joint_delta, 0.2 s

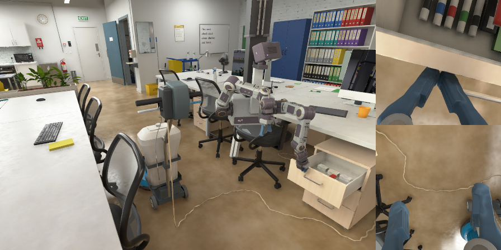R joints 148 -3 53 88 46 -58 148, 368 -7 887, 1 4 -100, 63 -78 -3, 72. L joints 105 7 6 104 33 -12 -66, 285 324 550, -24 39 -89, 85 53 0, 0. Torso joints 263. Base. Camera 1488 -456 1407, -93 -1 -38, 0 100 -3

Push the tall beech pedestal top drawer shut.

R499498502499500500502500 L502539454529483543465501 B500500500
